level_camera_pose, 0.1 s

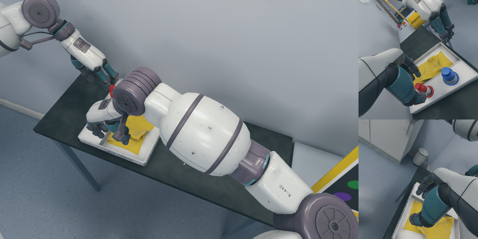R -170 626 345, 7 100 -4, -92 8 38, 58, tips 21 19 153, 30 97 155, 6 98 155. L -247 613 550, 4 100 7, -92 1 38, 46, tips 21 -25 154, 30 -91 154, 5 -91 154. Base. Camera 777, 4 84 55, 100 -4 0
R457657336507600496408508538058t500500500i500500500m500500500 L438653387504600507408501538046t500500500i500500500m500500500 B500500500

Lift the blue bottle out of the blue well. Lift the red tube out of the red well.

R448658348504600499408504538058 L441654389503600504408501538046
